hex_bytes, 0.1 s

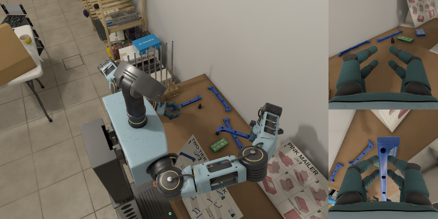R 442 1004 559, -1 100 0, -39 0 -92, 14, tips 19 -15 131, 19 15 131, -19 15 131, -19 -15 131. L 77 1148 826, 97 20 -11, -15 19 -97, 24, tips 19 20 131, 19 -20 131, -19 -20 131, -19 20 131. Base. Camera 1273, -1 81 59, 100 1 0

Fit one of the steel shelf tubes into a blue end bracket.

800800800800800800FFF800800800800800800800800800800800800800800800800800800C918008008008008008008008008008008008007FF800810
